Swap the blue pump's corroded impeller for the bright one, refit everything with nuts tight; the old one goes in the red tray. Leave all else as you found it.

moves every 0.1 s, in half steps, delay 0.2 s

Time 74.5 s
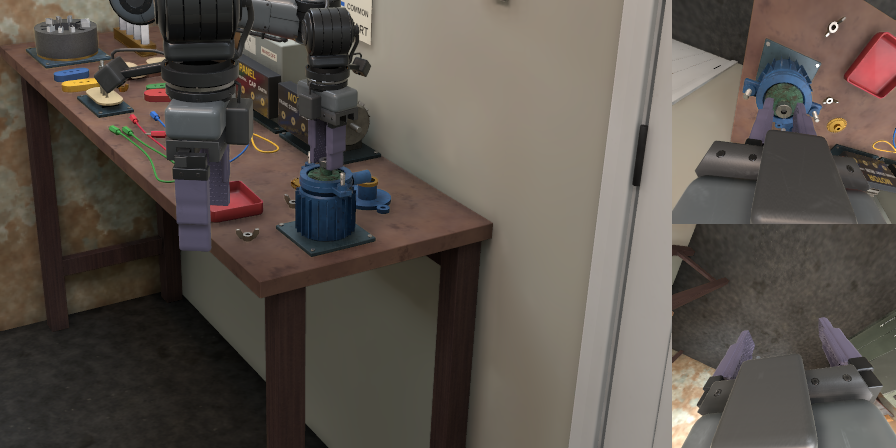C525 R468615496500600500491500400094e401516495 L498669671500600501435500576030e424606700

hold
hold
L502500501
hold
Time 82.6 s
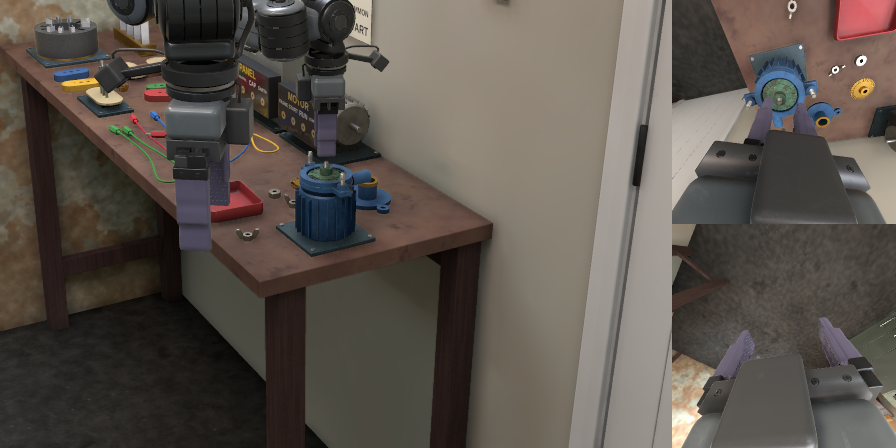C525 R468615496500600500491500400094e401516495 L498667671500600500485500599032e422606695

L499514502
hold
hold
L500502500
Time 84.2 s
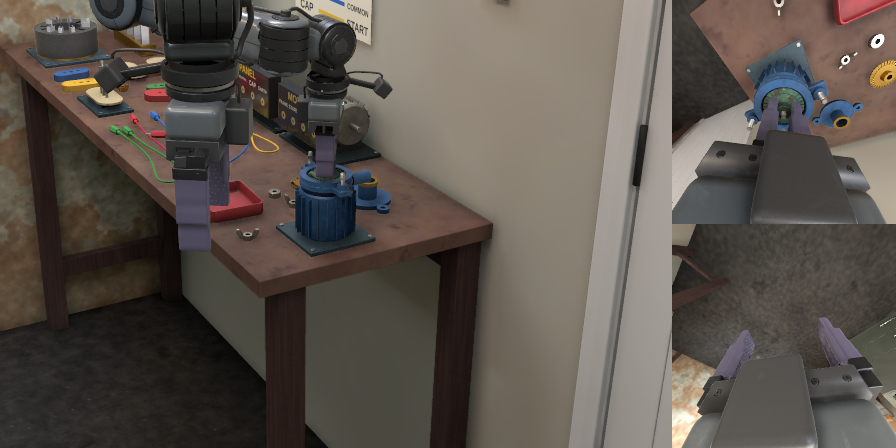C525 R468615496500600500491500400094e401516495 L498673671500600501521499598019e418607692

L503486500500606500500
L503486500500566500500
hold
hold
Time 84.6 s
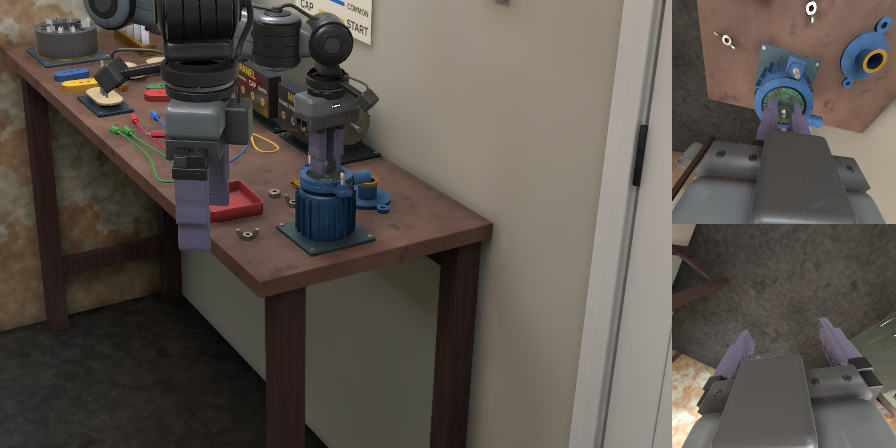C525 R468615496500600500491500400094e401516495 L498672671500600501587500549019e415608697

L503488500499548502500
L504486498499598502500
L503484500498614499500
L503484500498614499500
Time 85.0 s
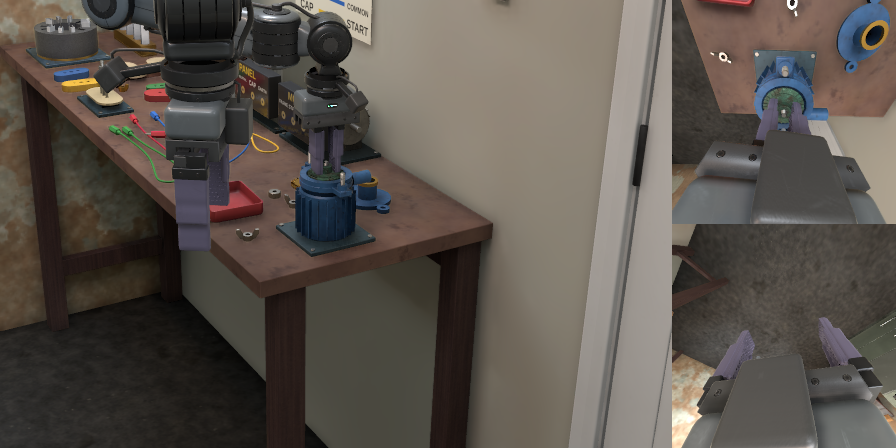C525 R468615496500600500491500400094e401516495 L498672671500600500597500526019e414608698

L503484500500614500500
L503486500500616500500
L503486500500616500500
L503486500500614500500
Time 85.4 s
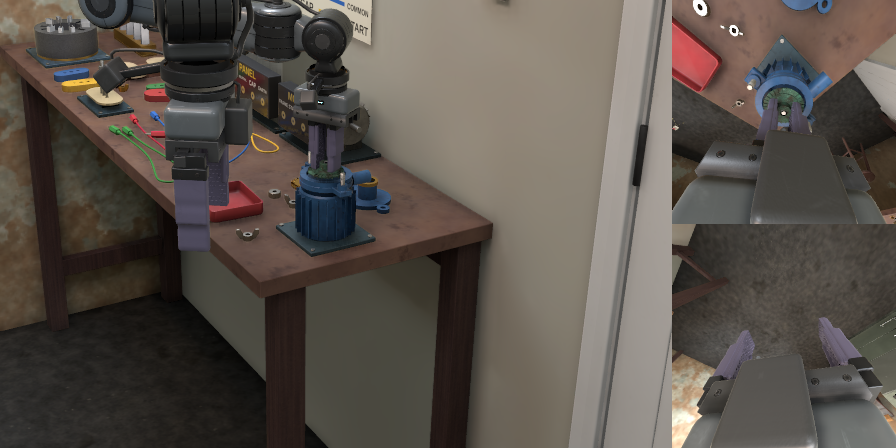C525 R468615496500600500491500400094e401516495 L498671671500600500574500433019e413608700

L503486500500614500500
L503488500500614500500
L503492500500614500500
L503492500500616500500e523496489
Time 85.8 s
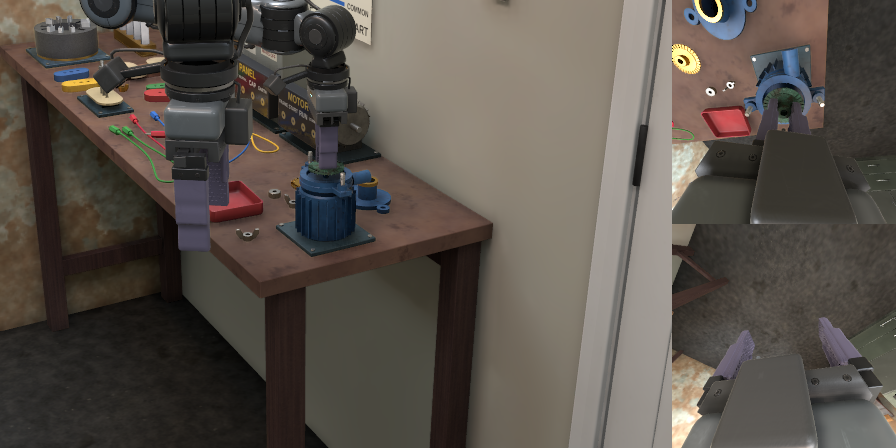C525 R468615496500600500491500400094e401516495 L498669671500600500495500400019e414608700

L503490500500616500500
L503490500499614502500
L503490500499614502500
L503490500500616500500
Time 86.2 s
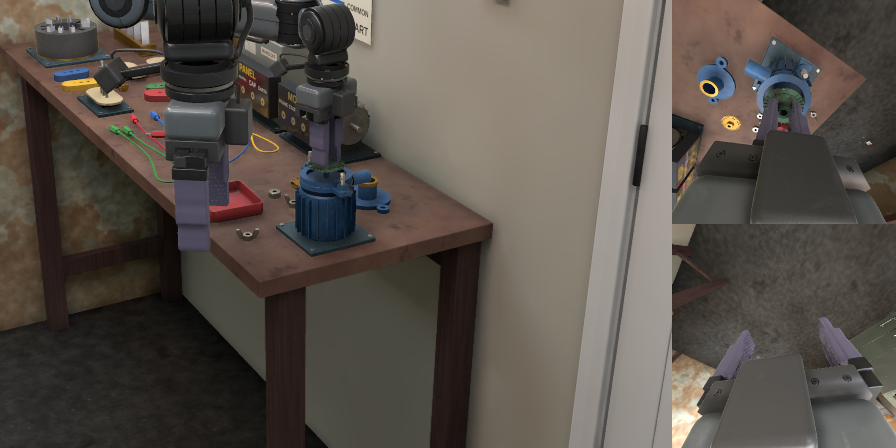C525 R468616496500600500491500400094e401516495 L498668671500600500426501433019e418608699

L503490500500616500500e515496489
L500494500500614500500e505498489
L498496499500614500500e497500493
L497496500500600500500e492502494
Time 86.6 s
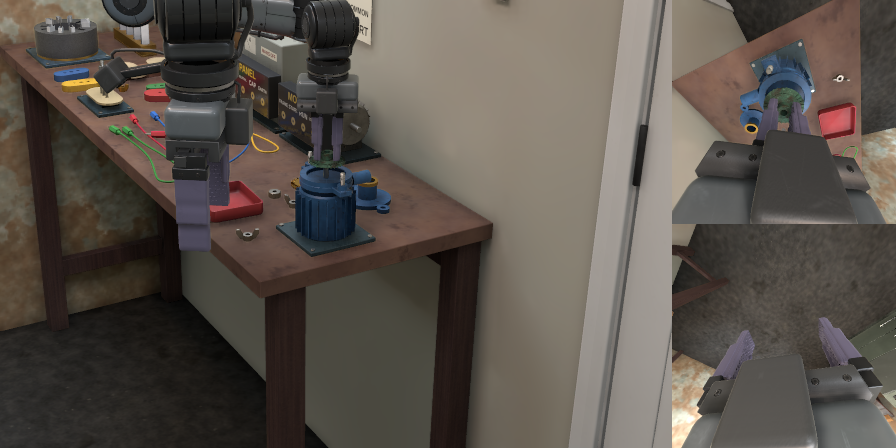C525 R468615496500600500491500400094e401516495 L499666671500600500401500516019e422606696

L497498500500520500500
L499500502500432500500
L497500500500394500500
L498496499500392500500
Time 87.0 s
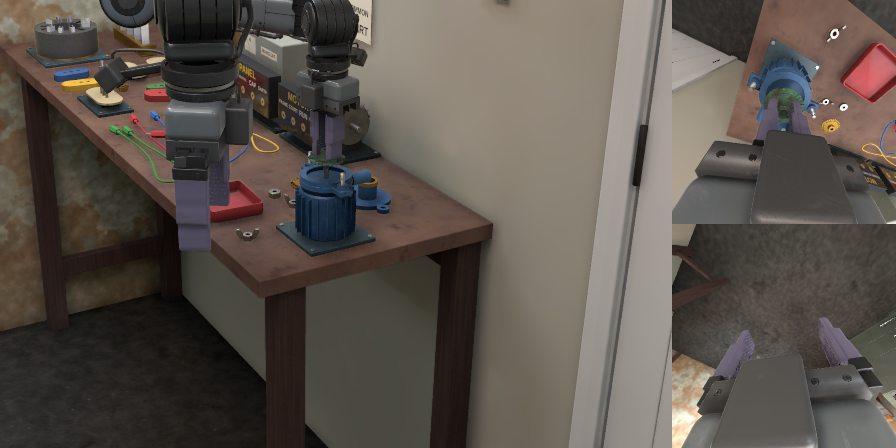C525 R468615496500600500491500400094e401516495 L499665671500600500420500559019e420607695

L500496500500430500500
L500498500500476500500
hold
L500498500500500500500
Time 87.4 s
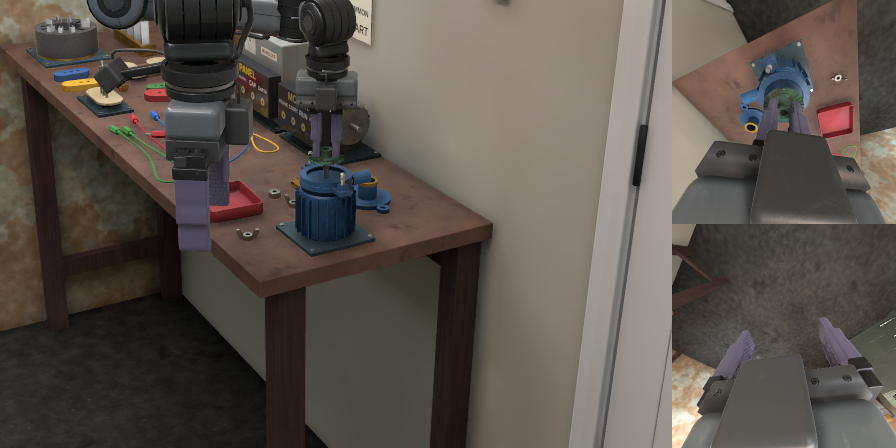C525 R468615496500600500491500400094e401516495 L498665671500600500400500502019e416608696

L500496500
L495482504500496500500
L486466509500488500500
L464472523500468500500
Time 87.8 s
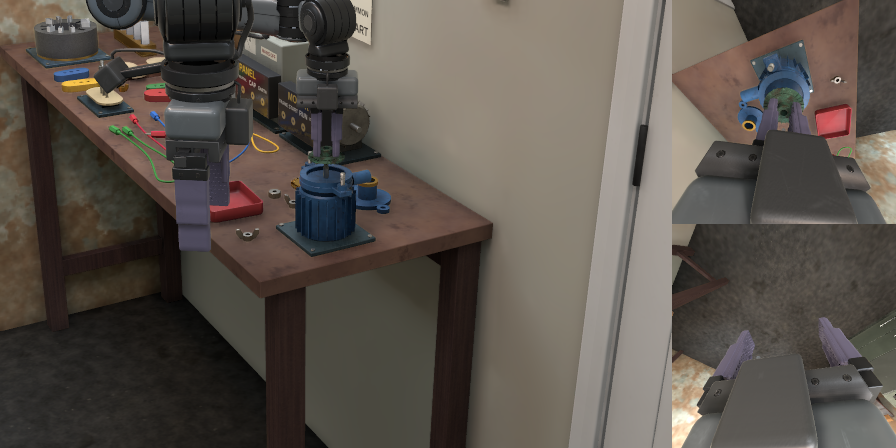C525 R468615496500600500491500400094e401516495 L498664671500600500400500499019e415608695

L441488537502448501500
L423510548502430501500
L418528552500418500500
L417544553500414500500
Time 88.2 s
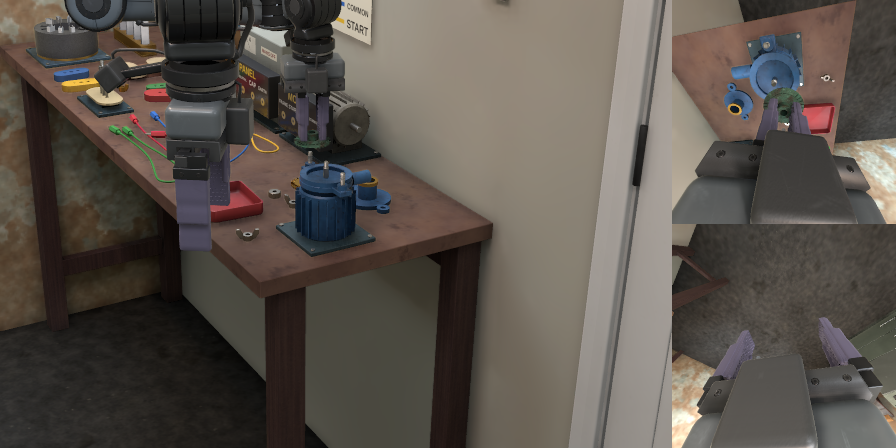C525 R468615496500600500491500400094e401516495 L488660677500600500405500469019e401608695

L421554551500416500500
L423560548500416500500
L424564546500416500500
L431564544500424500500
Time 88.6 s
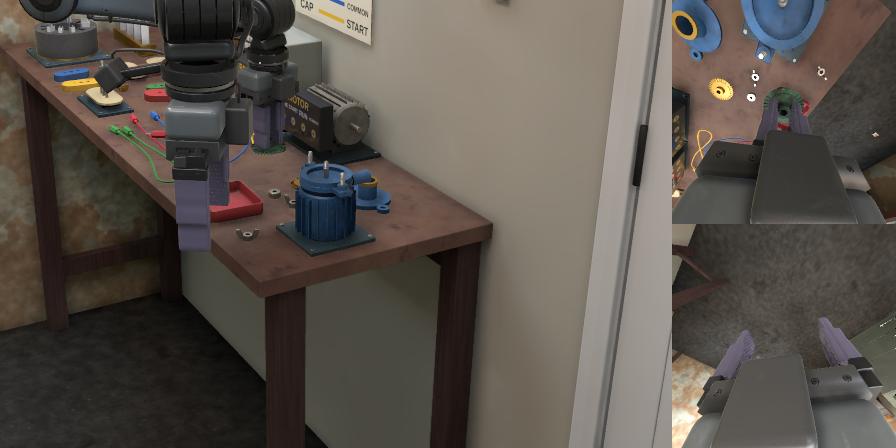C525 R468615496500600500491500400094e401516495 L470670689500600500444500417019e381605706

L441562537500434500500
L462556525501458498500
L482546512501482498500
L498526503500494500500
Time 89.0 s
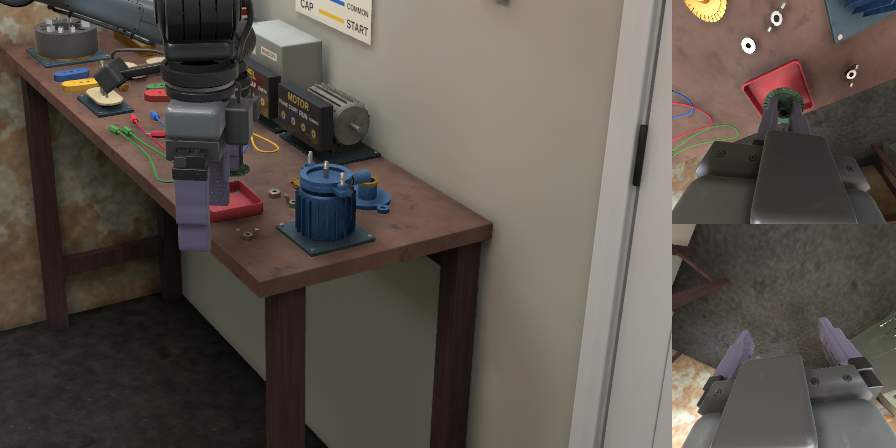C525 R468615496500600500491500400094e401516495 L456685697500600500495500400019e371601710

hold
hold
hold
L498516499
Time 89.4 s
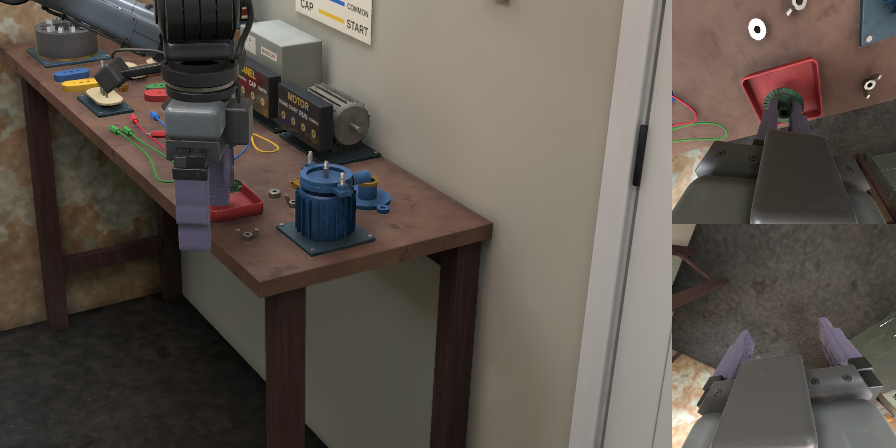C525 R468615496500600500491500400094e401516495 L455690698500600500500500400019e372601710

L498534496
L500534497e513506499
L500524500e510504497
L501518498e508504499
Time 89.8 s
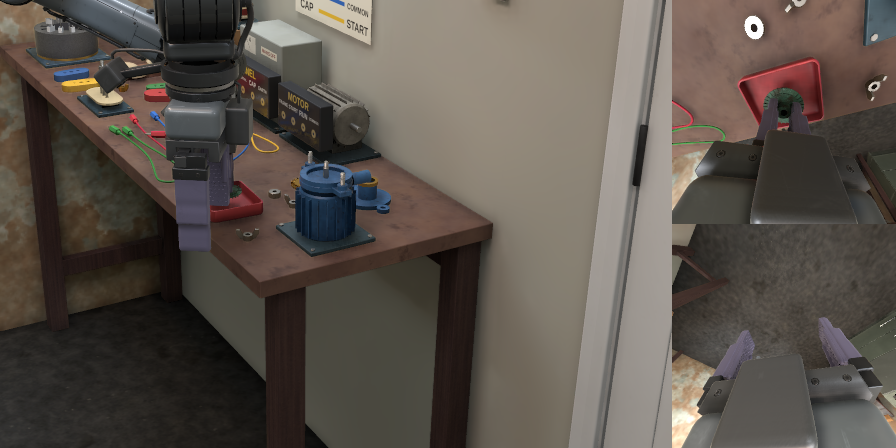C525 R468615496500600500491500400094e401516495 L455693698500600500500500400019e373602711

L500514500e507502500
L500508500e503502500
hold
hold
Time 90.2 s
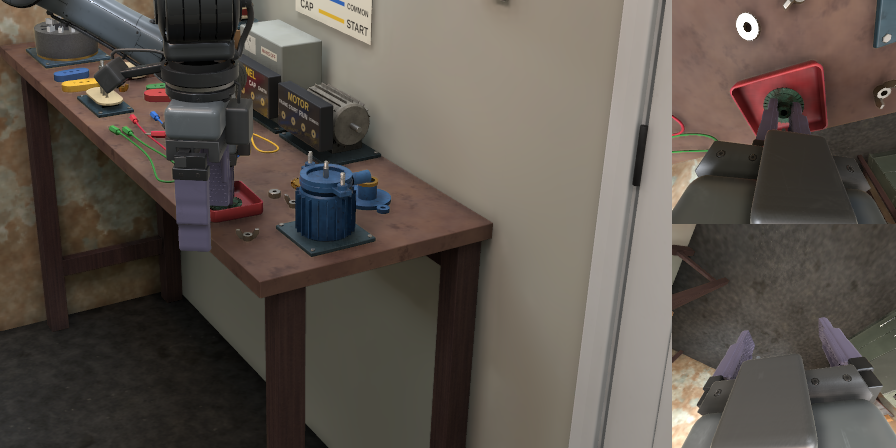C525 R468615496500600500491500400094e401516495 L455698698500600500500500400019e375602711

hold
L498502499500500500513
hold
hold
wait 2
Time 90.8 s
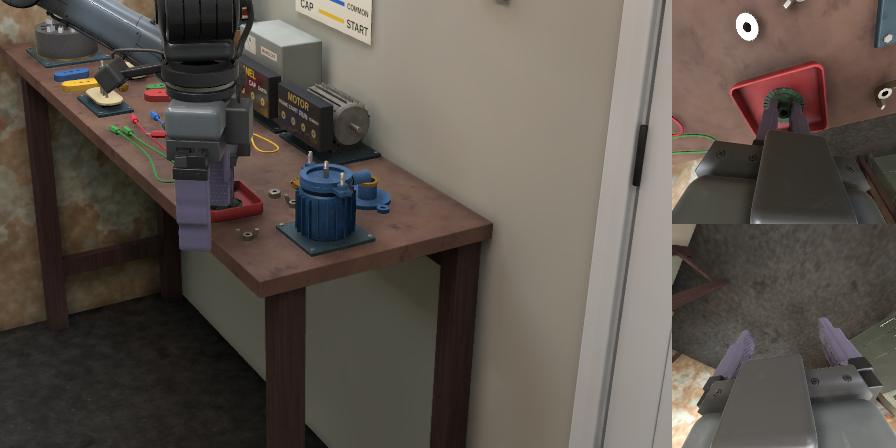C525 R468615496500600500491500400094e401516495 L455698698500600500500500400019e375603710

hold
L502484501
L502460501
L510450507500490500500
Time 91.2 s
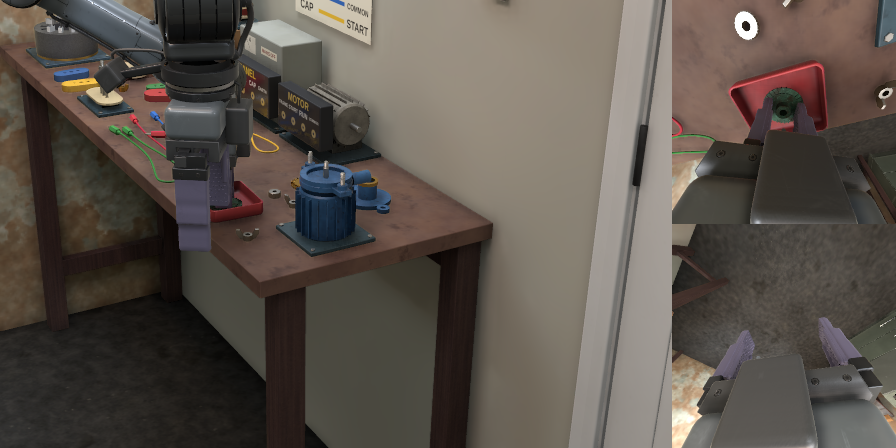C525 R468615496500600500491500400094e401516495 L455698698500600500500500400032e375603710

L528456520500474500500
L550470536500452500500
L571482552502432501500
L583490563502420501500
